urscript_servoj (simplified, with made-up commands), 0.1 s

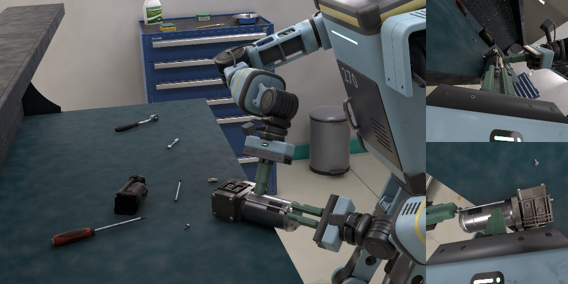R joints 90 10 -98 113 -134 75 62, 373 83 86, 32 30 -90, 71 -70 2, 0. L joints 10 65 -55 120 -125 -35 18, 315 183 67, 71 -71 2, -54 -52 66, 14. Torso joints 467. Base. Camera 655 1385 697, -13 -93 -34, -99 15 -5
right: servoj([1.5722, 0.1802, -1.7030, 1.9678, -2.3419, 1.3155, 1.0826])
right: rq_move(255)
left: servoj([0.1764, 1.1321, -0.9661, 2.0865, -2.1883, -0.6041, 0.3057])
left: rq_move(224)
set_torso([0.467])
set_base([0.000, 0.000, 0.0000])

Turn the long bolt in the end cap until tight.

right: servoj([1.5618, 0.1762, -1.7141, 1.9492, -2.3459, 1.3045, 1.0771])
left: servoj([0.2542, 1.1460, -1.0567, 2.0748, -2.1526, -0.6424, 0.7252])
left: rq_move(205)
